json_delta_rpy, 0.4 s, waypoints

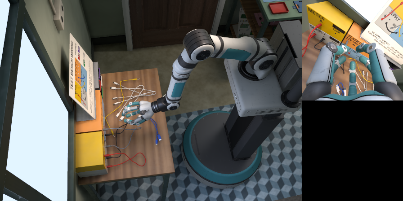R 687 80 987, 93 4 -38, -9 -94 -33, 40, tips 0 -28 146, 26 -9 146, 16 22 147, -16 23 147, -26 -8 146. Base. Camera 628 781 2360, -5 -49 -87, -99 11 0

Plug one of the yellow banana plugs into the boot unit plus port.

{"arm": {"position": {"x": -76.2, "y": -120.6, "z": 13.9}, "rotation": {"roll": 14.5, "pitch": 9.8, "yaw": -5.8}, "thumb": {"thumb_x": 0.0, "thumb_y": 0.6, "thumb_z": 0.0}, "index": {"index_x": -0.3, "index_y": 0.0, "index_z": 0.1}, "middle": {"middle_x": -0.6, "middle_y": -0.2, "middle_z": 0.0}, "ring": {"ring_x": 0.6, "ring_y": -0.8, "ring_z": 0.0}, "little": {"little_x": -0.1, "little_y": 0.1, "little_z": 0.0}}, "base": {"forward": 0.2, "left": 0.0, "turn_left": 0.0}}
